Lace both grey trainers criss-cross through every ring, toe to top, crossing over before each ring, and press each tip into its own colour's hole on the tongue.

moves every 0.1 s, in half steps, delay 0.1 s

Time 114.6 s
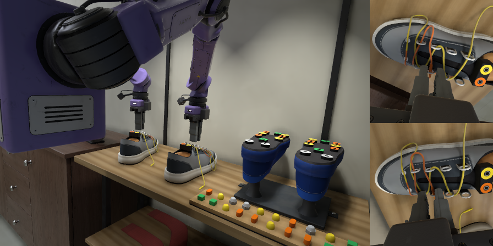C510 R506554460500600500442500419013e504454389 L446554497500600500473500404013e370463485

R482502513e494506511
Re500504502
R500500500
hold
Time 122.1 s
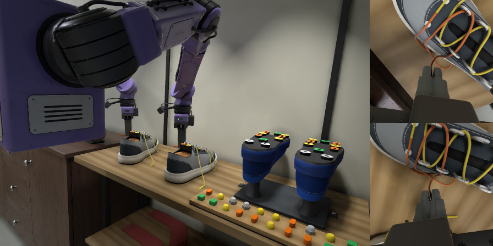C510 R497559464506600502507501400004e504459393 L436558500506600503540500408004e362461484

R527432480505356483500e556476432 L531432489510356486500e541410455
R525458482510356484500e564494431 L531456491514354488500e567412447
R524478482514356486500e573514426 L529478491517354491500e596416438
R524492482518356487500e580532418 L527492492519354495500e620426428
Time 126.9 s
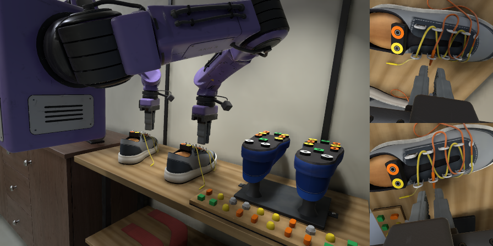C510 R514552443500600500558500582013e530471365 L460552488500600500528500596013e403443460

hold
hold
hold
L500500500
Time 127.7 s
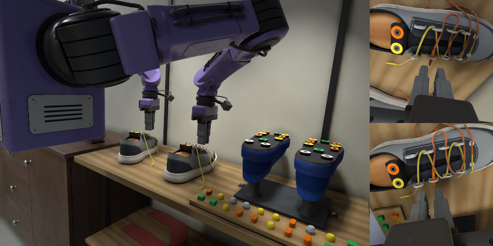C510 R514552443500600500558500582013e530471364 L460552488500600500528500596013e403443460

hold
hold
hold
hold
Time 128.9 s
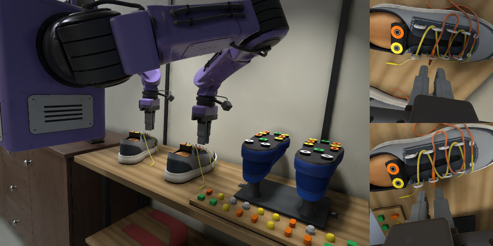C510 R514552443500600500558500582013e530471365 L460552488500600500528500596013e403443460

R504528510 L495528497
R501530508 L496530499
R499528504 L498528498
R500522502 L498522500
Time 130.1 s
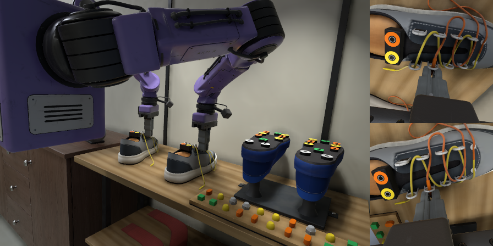C510 R515559444500600500558500582004e529474367 L460559488500600500528500596004e405446461

R509500493 L512498496
R520498485 L525496492
R540488473 L547488489500500498500
R557472465500500498500e514494457 L565472486499500496500
R575432462495500493500e509478454 L583432489498500490500
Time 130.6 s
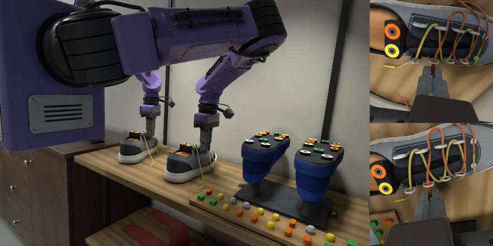C510 R518558442500600500558500582004e531473363 L464558487500600500528500596004e408447460

R585394464490500487500e501460457 L592392494496498485500
R588362470487500482500e491444471 L595360501495500479500
R583360475485500480500 L586360505492500477500
R558422485487500482500 L560424507493500479500
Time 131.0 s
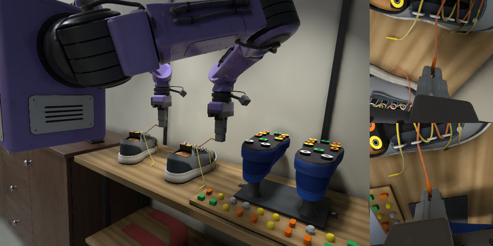C510 R532542436506600495558500581004e530467357 L478542486508600498527500596004e407444458

R532504495488500486500 L531508505495500483500e494516523
R509590505490500489500 L505594505496500488500e505540534
R496646511494500491500 L491648507496500490500e516560540
R488674514497500494500 L483674507e527576540
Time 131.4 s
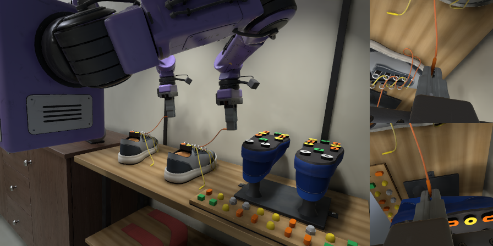C510 R537542435514598489558501581004e530468362 L484542487517598495527500596004e407449463

R486680512499500496500 L481680505499500494500e530586538
R483662511 L480664503e529586532
R485638508500500498500 L482638503e526578524
R489600506 L486600502e517560518
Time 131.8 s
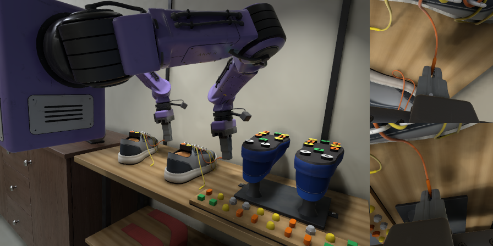C510 R535569437516598487558501581004e529480370 L481569488519598494527501596004e412462468

R490566504 L490566502e512542510
R494534503
R496514501502500500512 L498514500500500500512
hold
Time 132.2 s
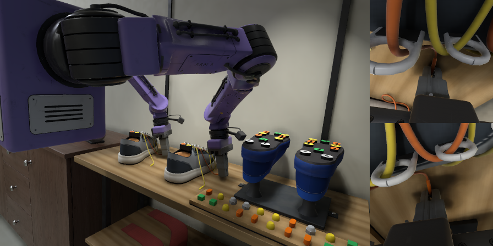C510 R534580438516598487558501581004e529484373 L479580488520598494528500596004e413467469

hold
R500500500
R498500502 L498500500
R493502505503500504500 L490502502503500506500
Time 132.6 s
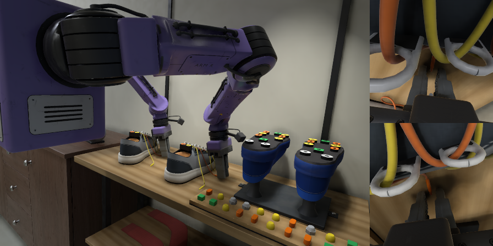C510 R534580438516598488558500581016e529484372 L479581488520598494528500596016e413468470

R484502513507500509500 L481504505504500512500
R475504518513500516500 L469504509507500519500
R467504523516500522500 L461504512508500523500
R465506524516500524500 L459504510508500527500
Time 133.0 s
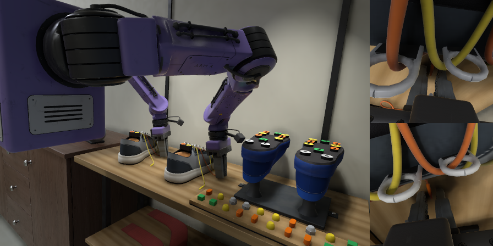C510 R531581440511599492558500581016e529485371 L476581489514599496528500596016e415467467

R465504524516500522500 L461504510508500525500
R476502516 L473502508505500519500
R487500510
hold
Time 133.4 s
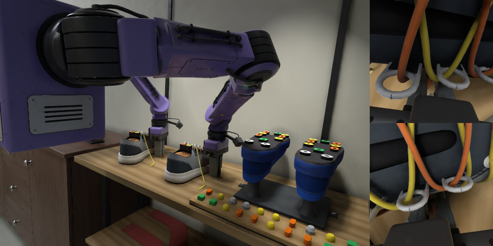C510 R526582443501600499558501581016e530487370 L471582490501600500528500596016e418467465

hold
hold
hold
hold
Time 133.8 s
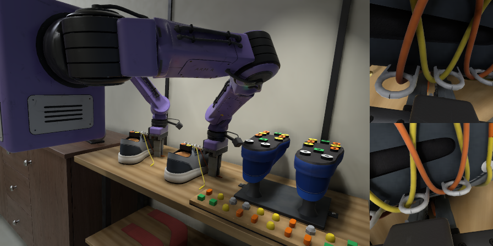C510 R526582444500600499558500581016e530487370 L470582491500600500528500596016e418467464

hold
hold
hold
hold
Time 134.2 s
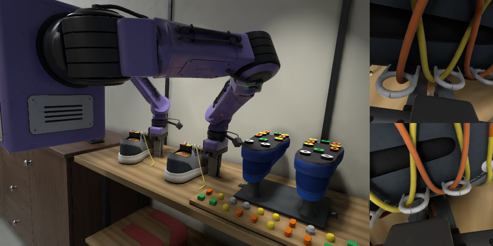C510 R526582444500600499558500581016e530487370 L470582491500600500528500596016e418467464

hold
hold
hold
hold
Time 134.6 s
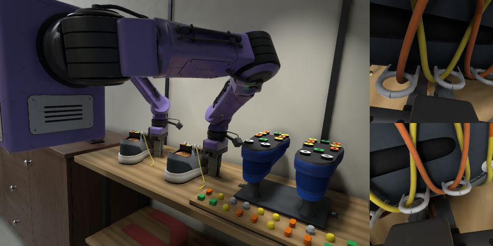C510 R526582444500600499558500581016e530487370 L470582491500600500528500596016e418467464

hold
hold
hold
hold
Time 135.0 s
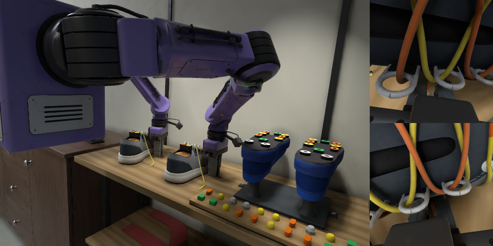C510 R526582444500600499558500581016e530487370 L470582491500600500528500596016e418467464

hold
hold
hold
hold
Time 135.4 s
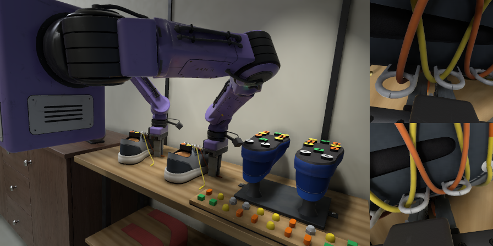C510 R526582444500600499558500581016e530487370 L470582491500600500528500596016e418467464

hold
hold
hold
hold
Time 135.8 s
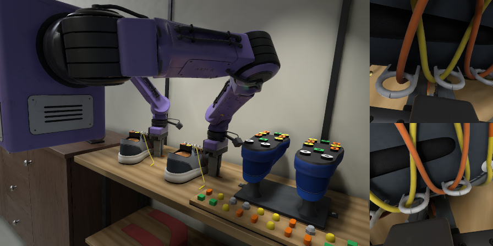C510 R526582444500600499558500581016e530487370 L470582491500600500528500596016e418467464

hold
hold
hold
hold
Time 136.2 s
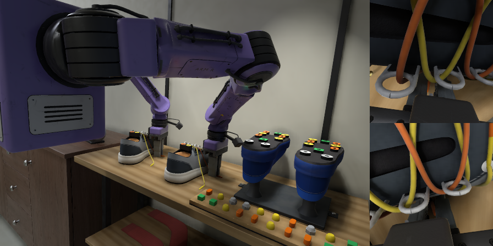C510 R526582444500600499558500581016e530487370 L470582491500600500528500596016e418467464

hold
R496500501500498502500 L496500499500496500500
R494502501 L494500499500492500500
R496502499500496500500 L494500499500492500500
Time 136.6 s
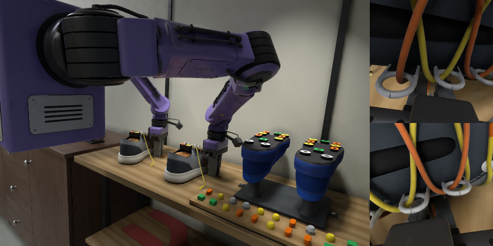C510 R526582444500600499558501582016e530487370 L470582491500600500527500596016e418467464

R498502498500498500484 L496500499500494500484
hold
L500500500
hold
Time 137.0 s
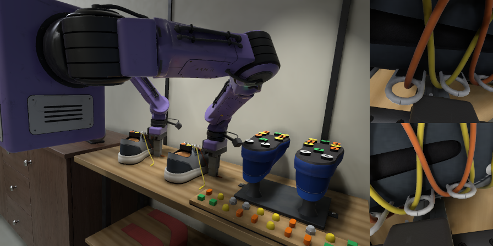C510 R525582444500600499557501582004e530487370 L470582490500600500524500597004e418466464

R500498500e502506498 L500498500
R500484500500506500500e503494491 L500482500500506500500
R498464500500514500500e504484487 L500462500500516500500
R496434503502532500500 L498434500500532500500
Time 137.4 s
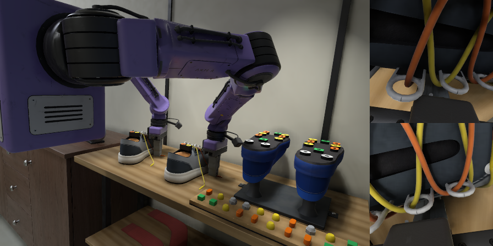C510 R526580444500600500559501581004e530487369 L470580491500600500526500597004e417465464

R494410503502552502500 L492412499500552502500
R487388506505584503500 L486390500503584506500e448432504
R479376507509612507500 L476378500507614509500e436426506
R471378509511632506500 L472380500510634511500e428428507
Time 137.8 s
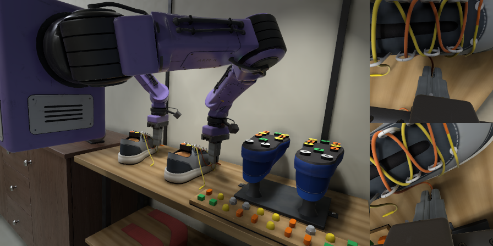C510 R524565444499600503585500553004e530477366 L468564491498600502560499580004e410455464

R467390509515642506500e486412474 L468390501514644510500e422434508
R467414509516644501500e477416483 L467414499515646508500e421448512
R469440509516646499500e469418497 L467438499517646505500e418462519
R469466507517646495500e456418515 L469466497518646501500e417476525
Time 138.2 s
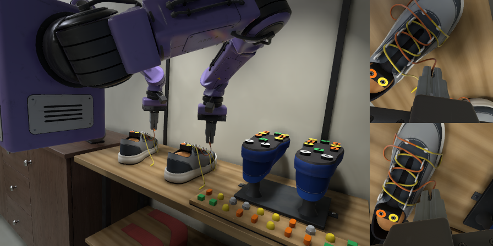C510 R519549446503599512598499478004e527463363 L463549490499599512599499513004e398445466

R468484505517646491500e443416535 L471484494520646497500e410490534
R468496501516644485500e424416555 L472496490519646493500e400506544
R469498499513644482500e404420574 L472498488519644489500e387524554
R471500496509644480500e388432586 L474500488516644485500e374546560
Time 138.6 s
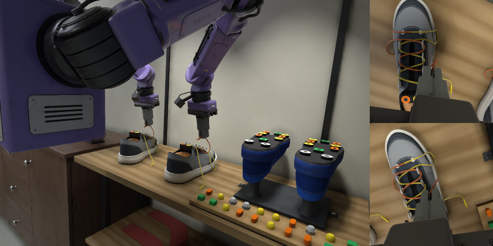C510 R514547446519597512554499416004e517450370 L458547489514598517578499438004e383445472

R473502498507638479500e385450591 L474502488513638482500e370566561
R480508499503612483500e407474577 L480510491508612485500e397568551
R488514500502580489500e438494556 L489516494504578489500e433558537
R494520499501548496500e467506538 L495522497501548496500
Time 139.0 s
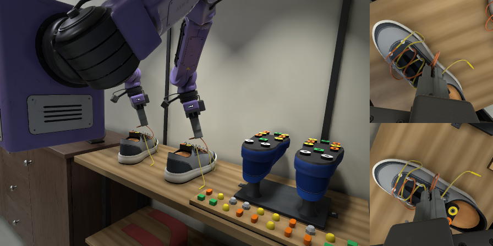C510 R510548446532595497491500400004e501444382 L455548488531595507525499403004e365454481

R500526498500528498500e486512525 L502524498502526498500
R502520498e494512515 L502518498502514500500
R500512500500506500500 L500512500
hold
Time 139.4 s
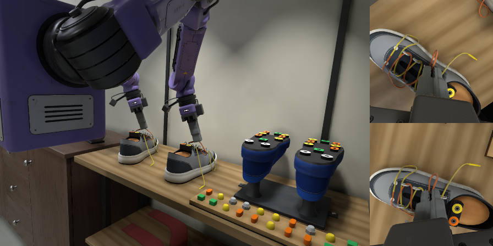C510 R510552446532594493479500402004e499446386 L455551488532594504513500401004e364458483

hold
hold
hold
R496502501 L496502499498500502500
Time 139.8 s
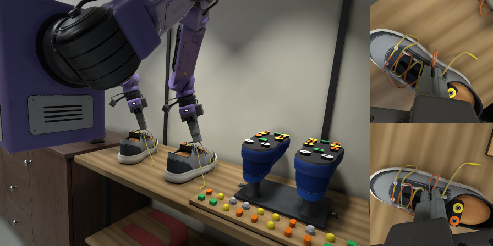C510 R510552446532595493478500402004e499446386 L455552488533594504512500401004e364458483

R492504501500500502500 L491504497
R486506504 L485504496499500504500
R485506504501500504500 L481506497
R481506505 L479504497501500504500
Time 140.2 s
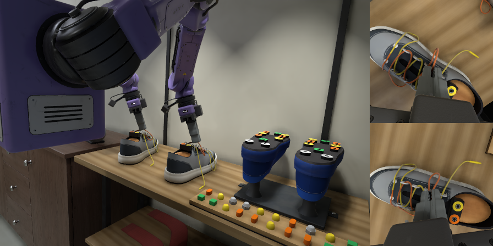C510 R509552446531595493478500402004e499446386 L453552487531595503512500401004e363458483

R480506503503502504500 L479506497501502504500
R480508501504506510500 L483506495500506510500
R484508501505512517500 L485510494499514518500
R488510498508524527500 L487510494498526529500
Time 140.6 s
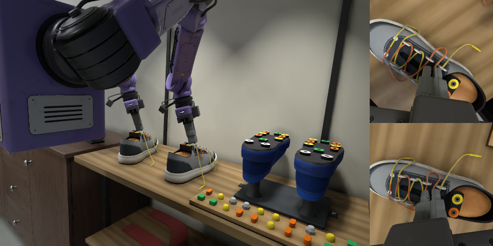C510 R505553447527596494476500403004e500447386 L450553487527596503510500400004e363458482

R489510498511536533500 L491512493499536535500
R491510495513548532500e546514472 L491510491502546536500
R489508496513552530500 L493508491503550534500
R491506497509540521500 L493504493502540524500
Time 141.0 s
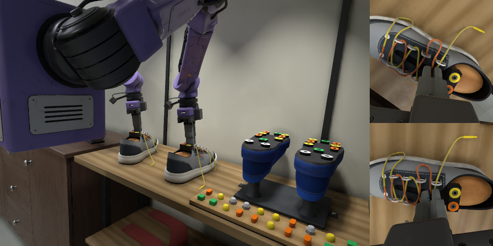C510 R504555446509600496455501411004e506449383 L448555486509600499488500401004e371458483

R496504499506524511510 L495502497502524512510
R498502500503510504509 L498500498501510504509
hold
hold
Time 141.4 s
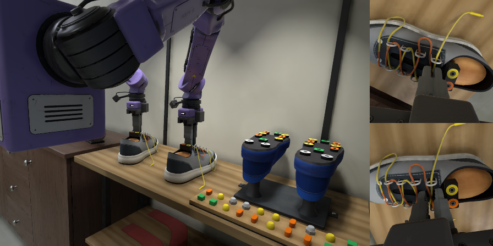C510 R503556446504600498446500416013e508449381 L448555485503600499477500403006e374458483

L500500500
hold
R500496500 L500498500
R500486500502502502500 L500488502500502502500e498500500
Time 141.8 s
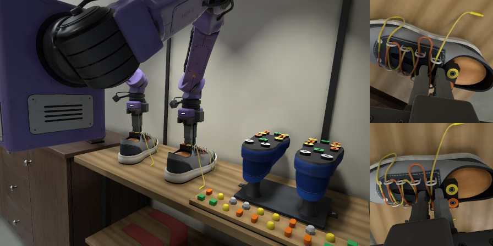C510 R503556446504600498446500416013e508449381 L448555485503600499477500403013e374458483

R502472500503506504500 L502474502501506504500e498496498
R502466500503508506500 L502466502501508506500
R500466502503508506500 L498466502501508506500
R486478512 L480476501
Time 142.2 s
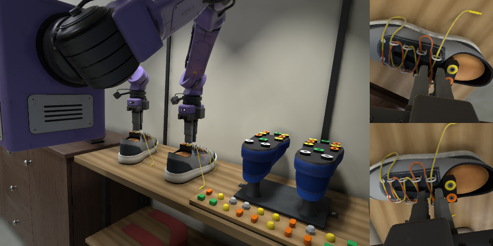C510 R503551446501600500443500418013e508447379 L448551485501600499474500403013e373457482

R468488525 L458488503
R455498533 L444498503500502500500
R453500534e480508529 L442502505
R465502524 L458502503
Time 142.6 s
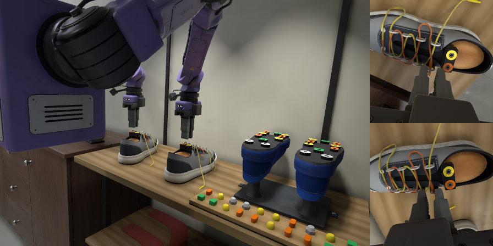C510 R498550451501600500442500419013e505447382 L441550486500600500473500404013e366456482

hold
hold
R500500500
hold
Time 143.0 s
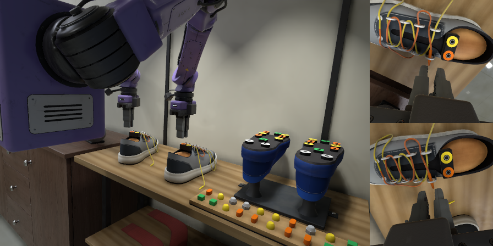C510 R496550452501600500442500419013e505448383 L438550486500600500472500404013e364456482

hold
hold
R500508498 L501510504
R499518496 L501520508
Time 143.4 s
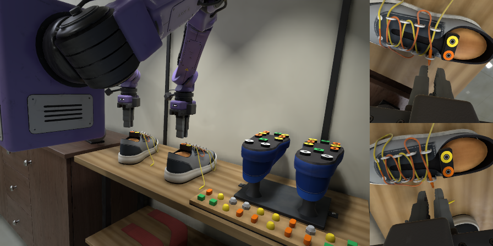C510 R496550452501600500442500419013e505448383 L438550486500600500472500404013e364456482

R499526494 L502528510
R497530496 L501532508
R498528498 L503528504
R500524498 L502524500e507514507
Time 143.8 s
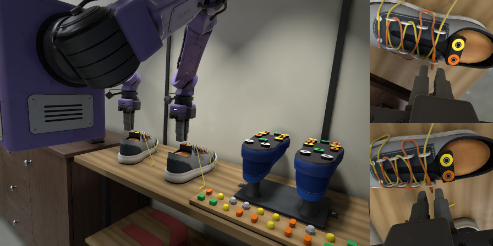C510 R495554452501600500442500419013e505449385 L438555488500600500472500404013e366458483

Le505508503
R502508498500502500487 L502506500502500500487
hold
hold
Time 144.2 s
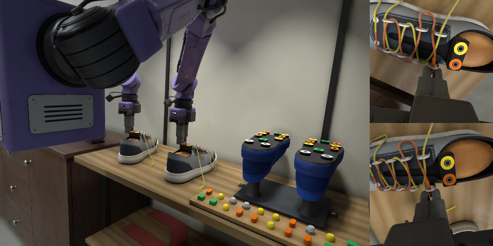C510 R495556451501600500442500419004e505450385 L439556487500600500472500404004e366459483

hold
L498500500
R491498507 L488498502
R480496515 L477498506
R465496524500498500500 L461496510498498500500
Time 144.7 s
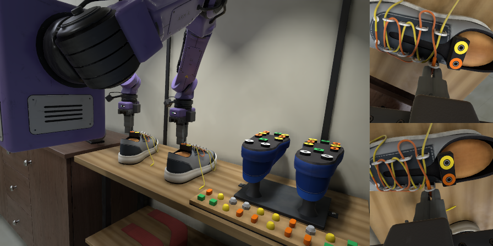C510 R495556452500600500441500419004e504450386 L438556488500600500472500404004e365459483

R454498528502490502500 L447498510498492502500e449506498
R434504520503460506500e496516515 L431504499499462506500e450496492
R416510509506426509500e513526508 L422512480502426510500e459482486
R407518488504394514500e529536504 L419518460500394514500e477466479
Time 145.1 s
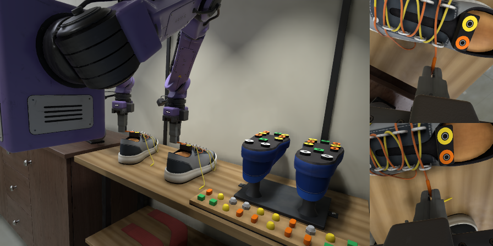C510 R485557456499600501455500410004e502452389 L428557488498600500488499401004e357459482

R406524470504378514500e536542500 L424522443498376514500e490460477
R413528449502376512500e534538497 L436528425498374511500e502458477
R420534430501380508500e528530496 L447532409497380507500e513460478
R423538413501390504500e520522497 L455538394499388504500e525460480
